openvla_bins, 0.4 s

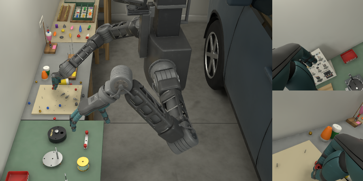R -508 -20 2038, -24 82 53, -53 -56 63, 0, tips 15 42 125, 16 56 126, 7 44 70, -10 41 62. L -159 112 1148, -3 76 65, 99 -7 14, 96, tips 15 12 123, 21 -106 124, 4 -106 125, -13 -107 122. Base. Camera 1389, 4 -76 -65

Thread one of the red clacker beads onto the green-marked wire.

109 159 124 128 128 128 0 128 128 128 128 128 128 128 128 127 128 128 128 128 128 128 128 128 128 255 128 128 128 128 128 128 128 128 128 128 128 128 128 128 128
